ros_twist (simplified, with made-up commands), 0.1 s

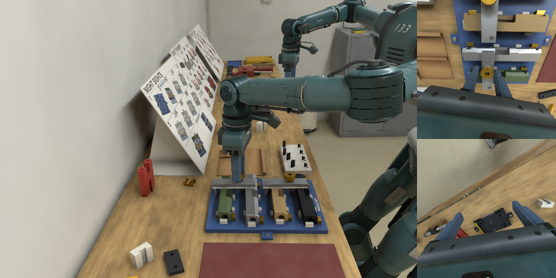R 390 -331 123, 0 0 -100, 15 99 0, 110. L 505 298 72, 0 0 -100, 8 100 0, 34. Base. Camera 387 1066 510, 22 -89 -41, -98 -21 -6

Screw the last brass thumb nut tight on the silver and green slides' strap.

right_twist: {linear: {x: 0.000, y: 0.000, z: 0.000}, angular: {x: 0.00, y: 0.00, z: 0.00}}
right_gripper: {position: 0.110}
left_twist: {linear: {x: 0.000, y: 0.006, z: -0.007}, angular: {x: -0.01, y: -0.01, z: 1.04}}
left_gripper: {position: 0.040}
cmd_vel: {linear: {x: 0.000, y: 0.000}, angular: {z: 0.00}}
